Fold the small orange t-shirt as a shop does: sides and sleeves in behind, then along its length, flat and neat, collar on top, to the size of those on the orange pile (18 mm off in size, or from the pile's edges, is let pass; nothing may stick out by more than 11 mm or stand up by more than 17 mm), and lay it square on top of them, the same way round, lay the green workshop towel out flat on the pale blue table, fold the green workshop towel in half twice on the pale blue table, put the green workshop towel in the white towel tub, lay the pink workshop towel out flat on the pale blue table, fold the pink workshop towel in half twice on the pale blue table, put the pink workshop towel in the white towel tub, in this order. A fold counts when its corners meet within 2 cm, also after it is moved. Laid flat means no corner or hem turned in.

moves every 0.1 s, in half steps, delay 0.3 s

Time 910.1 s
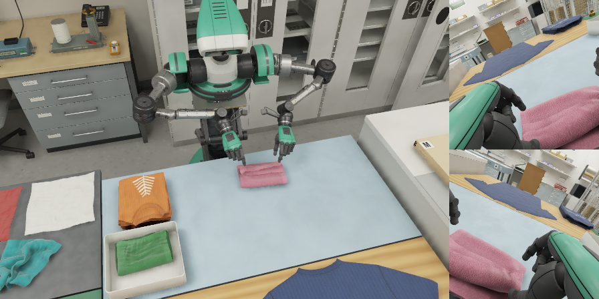C546 R519799527533592479517472406033t515514624i515580626m507544574r490540566l479539559e415747554 L558799533477592468483528594033t515486625i515420625m507457574r490460566l478461559e622758635

R504500488523500504500t500498500i500502500 L501498485525500504500i500498500
R503502486524500506500t500496500i500504500 L503502484525500506500t500504500i500496500
R503506484525500506500 L505506483525500506500i500498500
R504508482525500504500t500495500i500504500 L505510483525498504500t500504500i500496500
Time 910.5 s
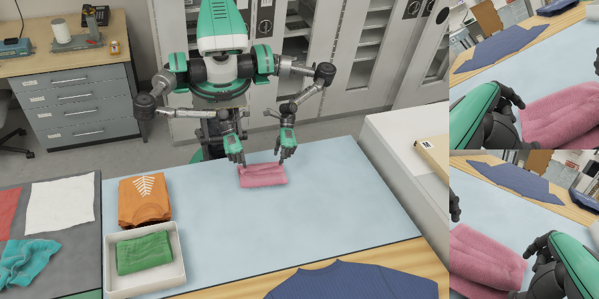C546 R520799526530595495518489402039t515510624i515584626m507544574r490540566l479539559e416745553 L558799531475596484482511598038t515490625i515416625m507457574r490460566l478461559e621758628

R503512484525498504500t500497500e511498496 L503514484525498504500
R502516489525498504500t500496500i500504500e513498495 L501516487525500504500t500504500i500496500
R501520491523500504500t500497500 L501520491523500504500i500497500
R500524496518500504500 L501522497518500504500t500503500
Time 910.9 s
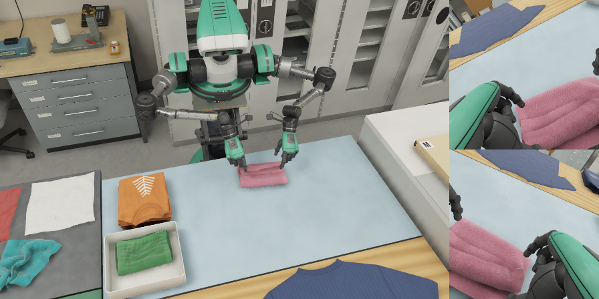C546 R521801523526596511518507402045t515506625i515588626m507544574r490540566l479539559e418745552 L559801528472596501482493598044t515494625i515412626m507457574r490460566l478461559e619760620

R498526501511500502500t500498500i500501500 L501526502511500502500i500498500
R498524505507500502500 L500524506507500502500i500499500
R498520505504500500500 L498520507504500500500
R499510503 L500512504
